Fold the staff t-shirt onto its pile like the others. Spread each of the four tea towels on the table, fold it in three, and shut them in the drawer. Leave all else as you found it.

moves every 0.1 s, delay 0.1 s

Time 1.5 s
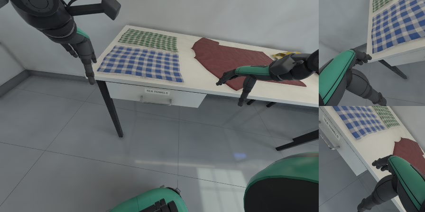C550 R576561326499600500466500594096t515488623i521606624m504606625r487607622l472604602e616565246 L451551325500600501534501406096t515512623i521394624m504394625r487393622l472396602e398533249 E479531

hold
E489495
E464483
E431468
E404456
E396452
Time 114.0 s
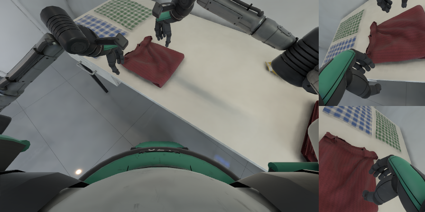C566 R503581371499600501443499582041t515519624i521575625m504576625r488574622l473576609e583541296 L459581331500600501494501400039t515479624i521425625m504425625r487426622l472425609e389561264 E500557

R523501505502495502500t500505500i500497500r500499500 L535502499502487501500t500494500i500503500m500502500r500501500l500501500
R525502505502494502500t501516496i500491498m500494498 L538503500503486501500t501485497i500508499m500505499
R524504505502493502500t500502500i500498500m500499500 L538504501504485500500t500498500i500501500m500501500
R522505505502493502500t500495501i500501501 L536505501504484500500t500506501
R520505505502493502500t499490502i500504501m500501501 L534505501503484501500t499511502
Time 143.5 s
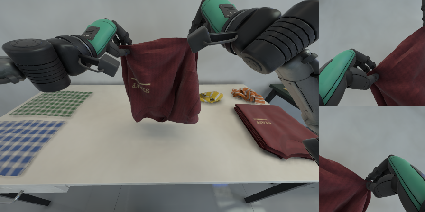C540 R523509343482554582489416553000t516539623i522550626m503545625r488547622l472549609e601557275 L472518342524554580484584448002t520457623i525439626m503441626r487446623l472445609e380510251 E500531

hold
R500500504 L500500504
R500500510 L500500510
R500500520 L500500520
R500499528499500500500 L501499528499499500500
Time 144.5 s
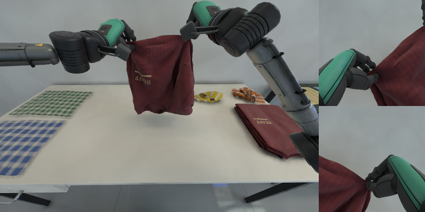C540 R523510365483556581489417555000t516539623i522550626m503545625r488547622l472549609e593556281 L472518365522556580484583446002t520457623i525439626m503441626r487446623l472445609e390505263 E500531

R501501541499500499500 L501502542499499500500
R501501542 L501502542
R501501542500500500500e485490511 L501502542500499500500e522501522
R500503542499501500500 L500503542499499500500e524500521
R501502541 L500502542499499501500e526502522
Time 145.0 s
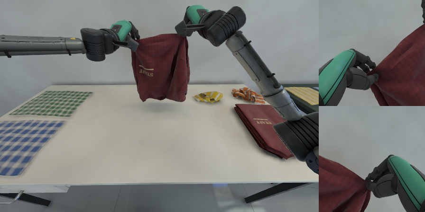C540 R523511386484558580488418557000t516539623i522550626m503545625r488547622l472549609e585551287 L472520386521558579485582444002t520457623i525439626m503441626r487446623l472445609e401506275 E500531

R500504541499500500500 L500505541499499501500e527505522
R501505541499500500500 L500506541499499500500
R501509541498500500500 L500510541498500500500
R501509541 L500511541
R501509538499500500500 L500510538499500501500
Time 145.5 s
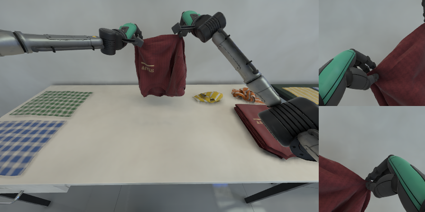C540 R523515405484561578488420559000t516539623i522550626m503545625r488547622l472549609e576546292 L472523406520561577485580441002t520457623i525439626m503441626r487446623l472445609e412509284 E500531

R501509532 L500510532
R501506522499501500500 L500506522499499500500
R500503513 L500504513
R500499506 L499500506
L499500501
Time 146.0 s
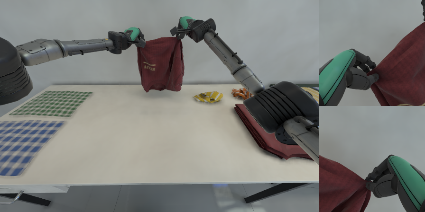C540 R523519420485562577488422561000t516539623i522550626m503545625r488547622l472549609e565539295 L472528420520562576485578440002t520457623i525439626m503441626r487446623l472445609e426515291 E500531

hold
hold
hold
hold
R500499498
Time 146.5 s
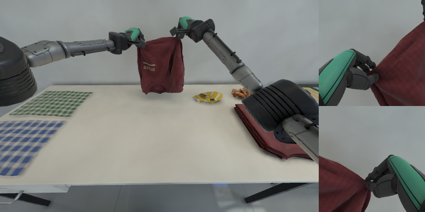C540 R523519421485562577488422561000t516539623i522550626m503545625r488547622l472549609e565538296 L472528421520562576485578440002t520457623i525439626m503441626r487446623l472445609e427516291 E500531

L500498499
hold
hold
hold
R500501497 L500501497
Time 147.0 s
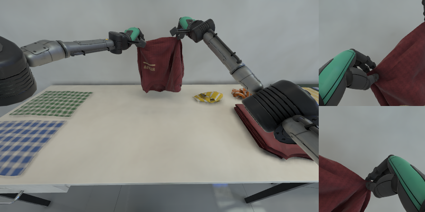C540 R523519420485562577488422561000t516539623i522550626m503545625r488547622l472549609e565538296 L472528421520562576485578440002t520457623i525439626m503441626r487446623l472445609e427516291 E500531

R500504493 L500504494
R500510487499500499500 L499509488499500501500
R500516481497500499500 L499513484498500501500
R500520476 L500517479497500501500e480493492
R500522474497499500500e523522490 L500520476497501501500
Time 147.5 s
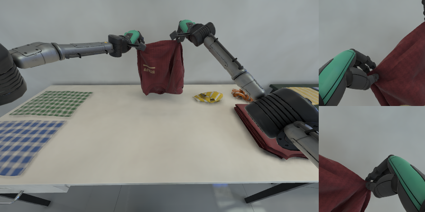C540 R523524414485564576488423563000t516539623i522550626m503545625r488547622l472549609e572547293 L472532416519564575484577438002t520457623i525439626m503441626r487446623l472445609e419515289 E500531

R500524473496499500500e523521489 L500521475497501501500
R499523472496500499500e521519488 L500520475497500500500
R499525471497500499500 L500522474496500500500
R499522472497500499500 L500521474496500501500
R499523471496500500500 L500521474
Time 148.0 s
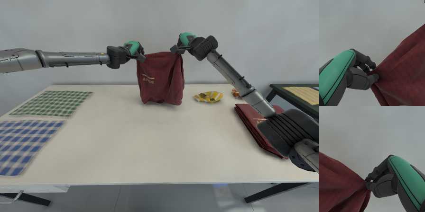C540 R523536400486567572487426566000t516539623i522550626m503545625r488547622l472549609e582557287 L472543403519568571483574434002t520457623i525439626m503441626r487446623l472445609e409514284 E500531

R499522471496500500500 L500521474497500501500
R500523472497500499500 L499521474497500501500e486501491
R500523472497500499500 L499521474497500501500e488499491
R500523472497500499500 L500521474497501501500
R499523472496499499500 L500522474496501501500
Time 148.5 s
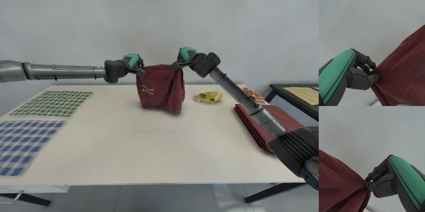C540 R523547387486571569486429569000t516539623i522550626m503545625r488547622l472549609e588564281 L472553391517571568482571431002t520457623i525439626m503441626r487446623l472445609e403516281 E500531

R499522472496499499500 L500521475496500501500
R499523472495500499500 L500521475495500501500
R500524473495500499500 L500521475495500501500
R500523473495500499500e512505486 L500521475495500501500e493500494
R500524473495500499500 L500522475495500501500
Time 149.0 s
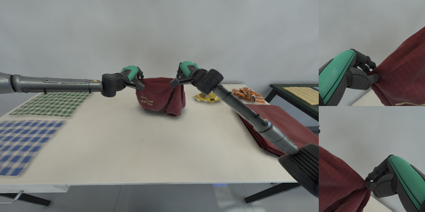C540 R523560372487576564485435575000t516540623i522550626m503545625r488547622l472549609e596571271 L472565376516576563481565426002t520457623i525439626m503441626r487446623l472445609e396518276 E500531

R500523473494500499500 L500521475495500502500
R499524473494500499500 L500522475495500502500
R499524473495500499500 L500522475495500501500
R499524473495500499500 L500521476495500501500e490512494
R500524473495500499500 L500521475495500501500
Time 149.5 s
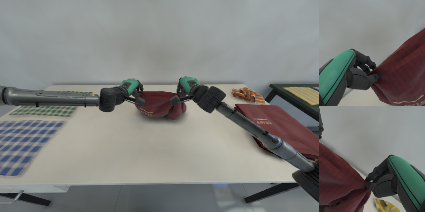C540 R523571359489581557484441580000t516540623i522550626m503545625r488547622l472549609e600574265 L472576365514581557480558421002t520457623i525439626m503441626r487446622l472445609e393520274 E500531

R500524474495500499500 L500521475495500502500
R500524474495500499500 L500521475495500502500
R500524473495500499500e508501486 L500521475495500501500
R500524473495500499500 L500521475495500501500e492514494
R499523473495500499500 L500521474496500501500e492514494
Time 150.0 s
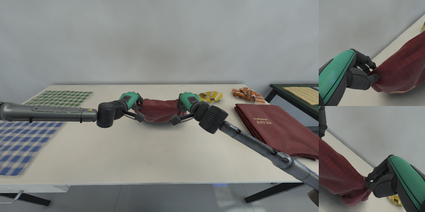C540 R523585344490586550483449584000t516540623i522550626m503545625r488547622l472549609e605576256 L472588350513586549478550416002t520457623i525439626m503441626r487446622l472445609e389526271 E500531

R499523473495500499500 L499521474495500501500
R500524473495500499500 L499521474495500501500
R500524474495500499500 L500521475495500501500
R500524473495500499500 L501521474496500501500
R500524473495500499500 L500521474495500501500e494515494
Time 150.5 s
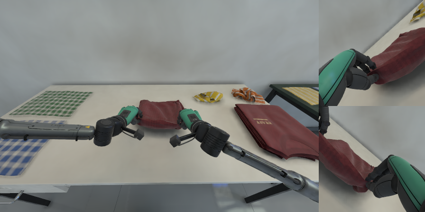C540 R523596331491590543483456588000t516540623i522550626m503545625r488547622l472549609e607578249 L472598339511590543478544413002t520457623i525439626m503441626r487446622l472445609e387531270 E500531

R500524473495500499500 L499521474495500502500
R499523474496500499500 L500520474495500502500i495520492
R500521476496500499500 L500518476496500501500
R500519479496500499500 L500516479497500501500
R500513485 L500512485498501500500
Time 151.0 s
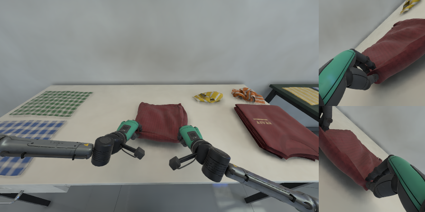C540 R523609317493593536482463591000t516540623i522550626m503545625r488547622l472549609e609579241 L472610324509593535477536410002t519457623i523439626m503441626r487446622l472445609e385538267 E500531

R500508491 L500507491498500500500
R500504496499500500500 L500503496
hold
L500500500
hold
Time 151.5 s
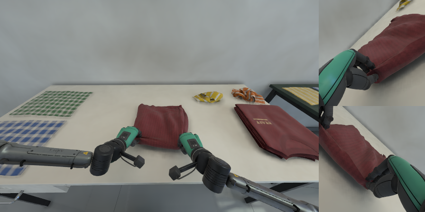C540 R523613313493594534482465592000t516540623i522550626m503545625r488547622l472549609e610579239 L472613321509594533477534409002t519457623i523439626m503441625r487446622l472445609e385539267 E500531

hold
hold
hold
hold
hold
L500500500
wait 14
R500501498t503526487i497481491m502495496r499502500l499502500 L499501499t501474486i497518493m502509496r500499499l500499500
R500502497t501510495i499499499m501506500r499509501l498508501 L499503498t498492495i498507497m501500498r500492500l499492500
R500503497t500489500i499514500m500521501r499521500l499519501 L500503497t497514500i499494499m501490499r500487500l500486500
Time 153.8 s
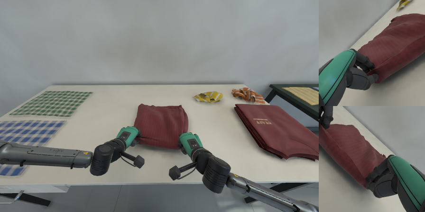C540 R523613313493594534482466592000t516540623i522551626m503546625r487548622l472550609e610579239 L472613321509594533477534409002t518457623i521439626m504441626r487446622l472444609e385539267 E500531

R500502497t499480502i499515499m500521501r499522500l500520500 L500502498t497521501i500489499m500487500r501484500l500484500
Rt499477503i499520499m501517500r501516500 L500501498t497522502i500487500m500488501
R500500498t500488501i500512499m501511499r501508500l501508499 L500500497t499513501i500492500m500494500r500493500l501493500
R501500498t500497500i500506500m500506500l501505500 L500499497t500504500i500498500m500499500r500497500
L499499497
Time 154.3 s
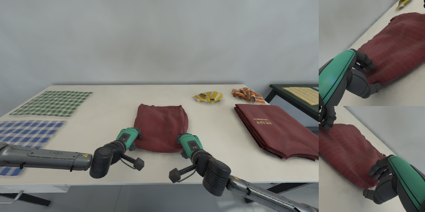C540 R523614312493594534482465592037t515520624i521573625m504571625r487572622l472572609e610579238 L472614319509594533477534409038t515480624i521426625m504427625r488428622l472426610e385540267 E500531

R501498499l501502500 L498498498t500499500
R502497499i500499500 L498498497
R503497499 L498497497
R502497499 L498497497
R501498499
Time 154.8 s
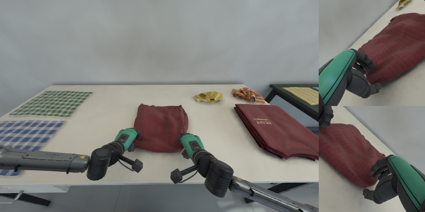C540 R524613311493594534482466592037t515521624i521572625m504573625r487573622l473575609e611578238 L470613318509594533477534409037t515479624i521427625m504428625r488427622l473425610e384540265 E500531

hold
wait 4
R500500501
hold
hold
hold
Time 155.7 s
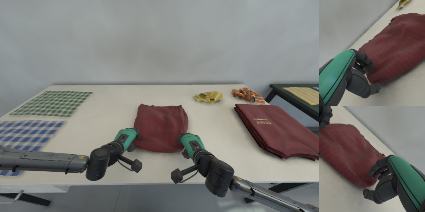C540 R524613311493594534482466592037t515521624i521572625m504573625r487573622l473575609e611578238 L470613318509594533477534409037t515479624i521427625m504428625r488427622l473425610e384540265 E500531

R500495501 L499495502
R501490504 L499489504
R503481509e503492510 L497480508
R505473513 L495474511
R508469518 L492470516
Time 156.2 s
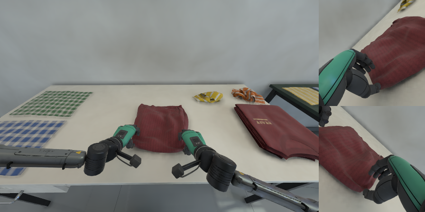C540 R525606315493594534482465592037t515521624i521572625m504573625r487573622l473575609e612576241 L469606321508594533477534409037t515479624i521427625m504428625r488427622l473425610e382537263 E500531

R510471521 L491471519
R512476525497500499500 L489476522498500501500
R514481527495500499500 L488481523495499502500
R517485530494500499500 L487485525493499501500e502484501
R519487531493500499500 L486486526493499501500e504484503
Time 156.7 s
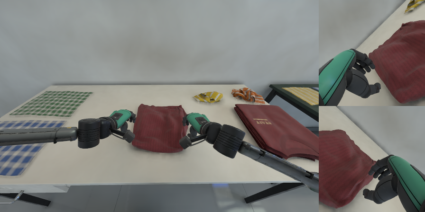C540 R531595326494595529482470594037t515521624i521572625m504573625r487573622l473575609e613571247 L464595330507596529477530407036t515479624i521427625m504428625r488427622l473425610e380531260 E500531

R522488532493500498500 L483488528493499502500
R524489533493500498500 L482489529493498502500
R526491535493500499500 L480491530493498501500
R528493536494500499500 L480493531494498501500
R528494535494500499500 L480495530494499502500
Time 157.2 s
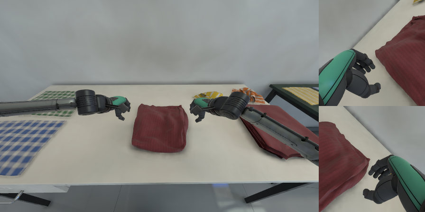C540 R544590344496599516481484597037t515521624i521572625m504573625r487573622l473575609e612566256 L454590346504599516479516404036t515479624i521427625m504428625r488427622l473425610e383524262 E500531

R525496531495500499500 L482496526495499502500e507489509
R519498522497500499500 L487498519497499501500
R513499513498500499500 L491499512498499500500
R506499506 L496500505
hold
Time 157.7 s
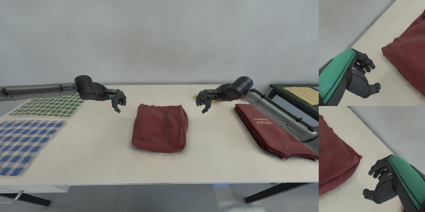C540 R553589354498600509480490598037t515521624i521572625m504573625r487573622l473575609e610564260 L448589355502599510480510403036t515479624i521427625m504428625r488427622l473425610e385521265 E500531

hold
hold
R498500503 L502500504
R495500507500501500500 L504500509499499501500
R491500513499502500500e490500514 L509501519499498501500
R487501518499502500500 L513502526499497500500
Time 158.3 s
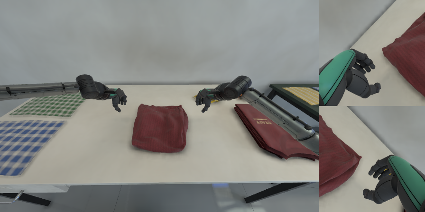C540 R552589356498600510481490598037t515521624i521572625m504573625r487573622l473575609e608565262 L448589357502600510480510402036t515479624i521427625m504428625r488427622l473425610e387521267 E500531

R484503522499502500500 L517504532499496500500
R482505523499502499500 L517506534499495500500
R482506522499503499500 L517508534499494500500
R482507521499503500500 L517510531499494500500e534504525
R483509519498503500500 L516512528499495500500
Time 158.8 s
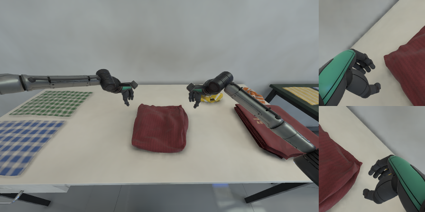C540 R544591366499600507485493599037t515521624i521572625m504573625r487573622l473575609e598566272 L456591372501600507488507401036t515479624i521427625m504428625r488427622l473425610e400522280 E500531

R483510517 L515513526499495501500
R483512515499502499500 L513516523498495501500
R484513513499503500500 L513516521499495500500
R484514511499505500500 L512518518499496500500
R485516509499506500500 L511520514499497500500
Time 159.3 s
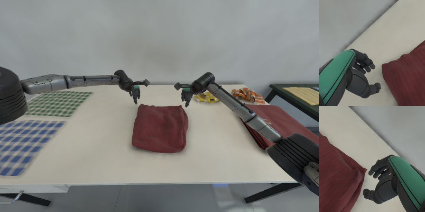C540 R535597374499600504489496599037t515521624i521572625m504573625r487573622l473575609e587567280 L463599385500600503497503400036t515479624i521427625m504428625r488427622l473425610e417528291 E500531

R486519506498506500500 L510523511498498500500
R489521505498506500500 L508523508
R492517503499505500500 L505519505
R495511501500503500500 L503512503500500500500
L501505501
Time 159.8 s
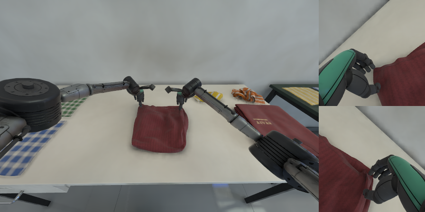C540 R529607378500600500499500600037t515521624i521572625m504573625r487573622l473575609e578569283 L468611391500600500500500400036t515479624i521427625m504428625r488427622l473425610e429538294 E500531

R500501499500501500500
R500499500
hold
L500500500
R500501500 L500501500
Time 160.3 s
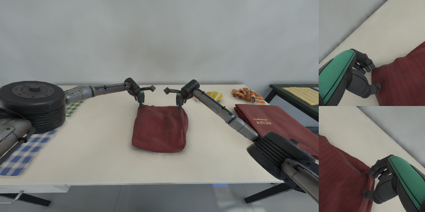C540 R528608378500600500501500600037t515521624i521572625m504573625r487573622l473575609e577570283 L468611391500600500500500400036t515479624i521427625m504428625r488427622l473425610e429538294 E500531

R500504500 L500503500
R500508500 L500506499
R500511500 L500508499
R500512500 L500510500
R500513499 L500510500e505502501
